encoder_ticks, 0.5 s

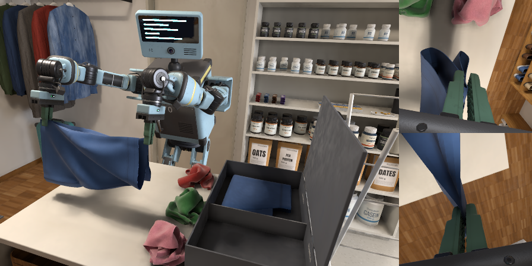R joints 129 24 -97 47 -84 87 -67, 698 -267 1131, 26 -1 -97, 97 -1 26, 5. L joints 116 11 -59 43 61 -101 -64, 699 183 1132, 25 -1 -97, 97 0 25, 7. Torso joints 444. Base. Camera 1412 606 1467, -89 -30 -35, -33 94 4
3519,2316,942,2579,1087,3036,1290,5,3367,2178,1382,2540,2743,899,1318,7,444,0,0,2048

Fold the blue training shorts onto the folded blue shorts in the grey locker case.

3525,2403,933,2761,1060,3000,1389,6,3307,2247,1392,2725,2740,890,1401,4,444,0,0,2048
